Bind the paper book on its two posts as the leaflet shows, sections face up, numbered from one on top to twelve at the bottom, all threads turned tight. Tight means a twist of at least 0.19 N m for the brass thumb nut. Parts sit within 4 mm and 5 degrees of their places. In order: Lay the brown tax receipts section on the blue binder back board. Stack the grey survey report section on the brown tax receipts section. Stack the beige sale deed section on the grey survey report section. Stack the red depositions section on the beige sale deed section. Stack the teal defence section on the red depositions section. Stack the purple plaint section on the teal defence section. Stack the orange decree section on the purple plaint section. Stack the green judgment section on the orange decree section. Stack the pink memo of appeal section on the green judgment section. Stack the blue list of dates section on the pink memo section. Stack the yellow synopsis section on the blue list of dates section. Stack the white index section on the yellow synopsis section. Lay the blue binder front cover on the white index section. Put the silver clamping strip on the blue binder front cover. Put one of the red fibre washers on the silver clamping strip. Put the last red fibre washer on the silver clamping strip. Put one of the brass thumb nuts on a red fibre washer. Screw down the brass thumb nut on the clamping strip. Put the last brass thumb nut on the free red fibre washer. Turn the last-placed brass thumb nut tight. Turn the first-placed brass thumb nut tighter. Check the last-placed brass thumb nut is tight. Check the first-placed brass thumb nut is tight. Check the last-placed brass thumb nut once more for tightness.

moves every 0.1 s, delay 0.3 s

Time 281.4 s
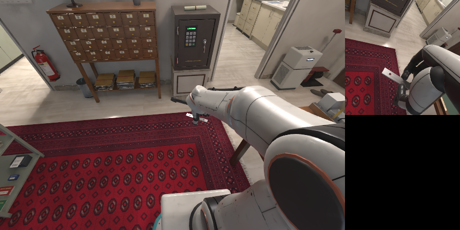C547 R536649382500600500543500590003t525549654i526583655m509564589r485561580l469560572e538534260

B547498501
B551498501
B555498501
B559498501
B562498501
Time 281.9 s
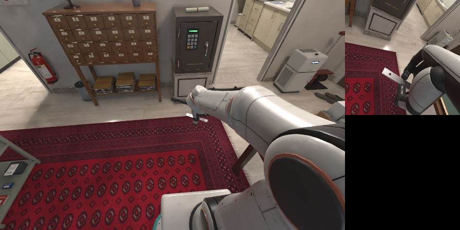C547 R537649382500600500543500590003t525549654i526583655m509564589r485561580l469560572e539534259

Rt500507498i501494498 B565498501
B568498502
B571498502
B572497502
B572497501
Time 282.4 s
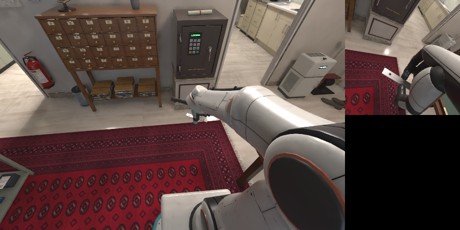C547 R537649382500600500543500590003t525549654i526583656m509564589r485561580l469560572e539534258

B573497501
B572498502
B572498502
B571498501
B570497501
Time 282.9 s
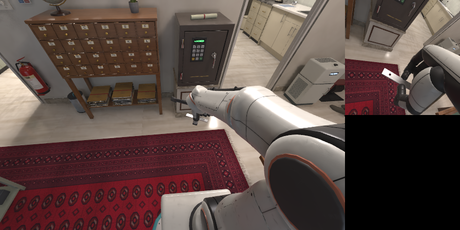C547 R537649381500600500543500590003t524549655i526583656m509564589r485561580l469560572e539534257

B567497502
B564498502
B561498501
B559498501
B555498501
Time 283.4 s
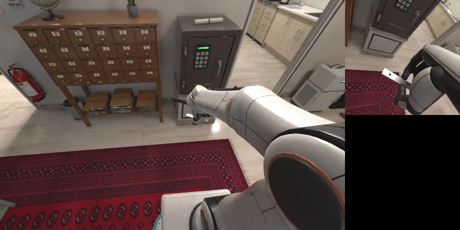C547 R536650381500600500543500590003t524549655i526583656m509564589r485561580l469560572e539534258

B551498501
B546499501
B541499501
B536499501
B531499501
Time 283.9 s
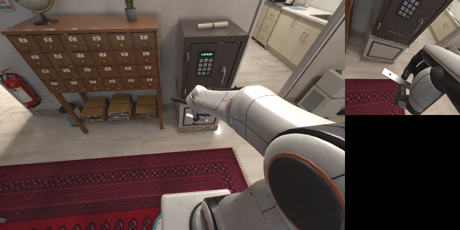C547 R537650381500600500543500590003t524549655i526583656m509564589r485561580l469560572e539534259

B525499501
B519499500
B513499500
B507500500
B503500499
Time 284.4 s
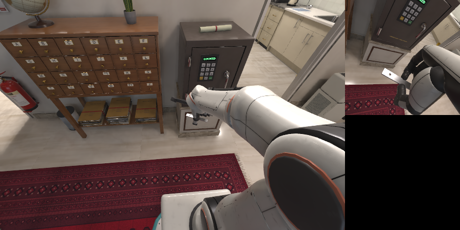C547 R537650381500600500543500590003t524549655i526583656m509564589r485561580l469560572e539534260

B504500494
B509500488
B515500481
B520499474
B525499468
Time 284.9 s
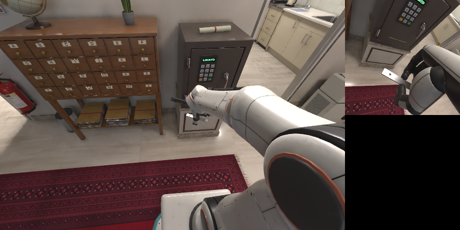C547 R537649382500600500543500590003t524549655i526583656m509564589r485561580l469560572e538534261

B529499461
B534499455
B538498450
B542498445
B546498439
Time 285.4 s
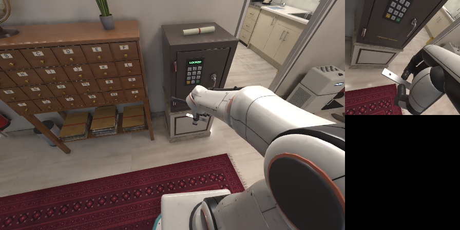C547 R537649382500600500543500590003t524549655i526583656m509564589r485561580l469560572e539534260

B550497434
B553496430
B555496427
B557496425
B559496422
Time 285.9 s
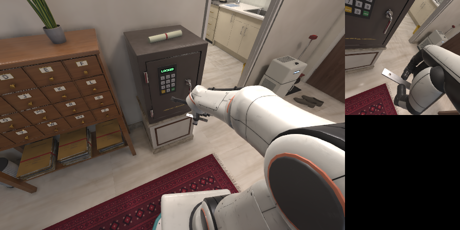C547 R537649382500600500543500590003t524549655i526583656m509564589r485561580l469560572e539534259

B561496419
B562495418
B563495417
B564495416
B562495417
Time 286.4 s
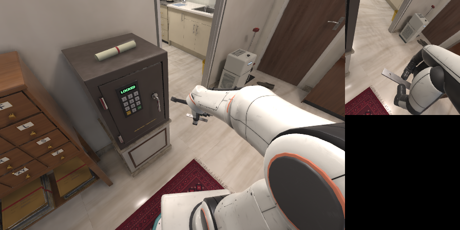C547 R537650381500600500543500590003t524549655i526583656m509564589r485561580l469560572e539534258

B561495419
B561496420
B559496422
B557496423
B556496426
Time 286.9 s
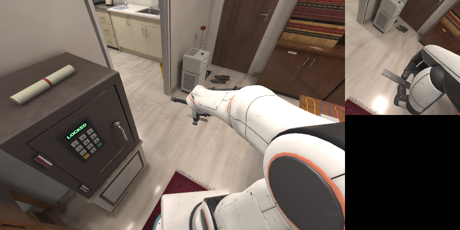C547 R537650381500600500543500590003t524549655i526583656m509564589r485561580l469560572e539534258

B553497430
B550497434
B547497438
B542498445
B538498449
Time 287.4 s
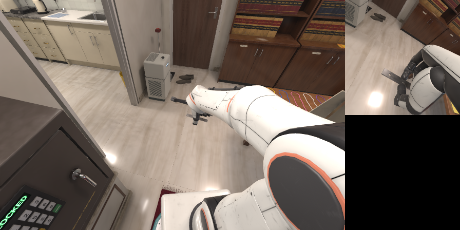C547 R537650381500600500543500590003t524549655i526583656m509564589r485561580l469560572e539534259

B534498455
B530499461
B525500466
B520500473
B515499480
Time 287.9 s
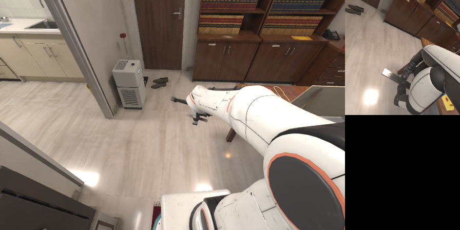C547 R537650381500600500543500590003t524549655i526583656m509564589r485561580l469560572e538534260

B510500487
B505500494
B503500499
B504500500
B508500500
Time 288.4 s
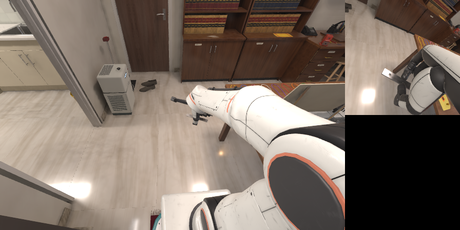C547 R536650381500600500543500590003t524549655i526583656m509564589r485561580l469560572e538534261

B513500500
B518500500
B523500500
B526500500
B530500499
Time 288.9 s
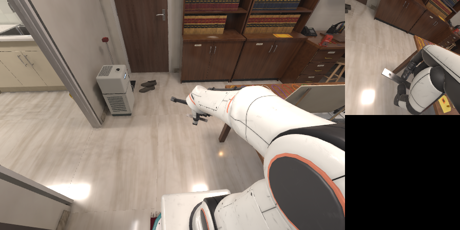C547 R537649382500600500543500590003t524549655i526583656m509564589r485561580l469560572e539534261

B534500499
B538500499
B541500499
B544500500
B546500500
